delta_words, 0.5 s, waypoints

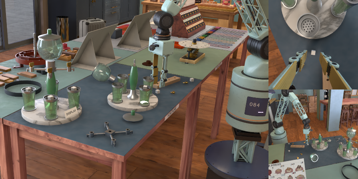R 167 668 1887, 0 100 0, -60 0 80, 50. Camera 738, 2 36 93, 100 -5 0

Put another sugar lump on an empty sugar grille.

R left 1 down 32 ccw 1
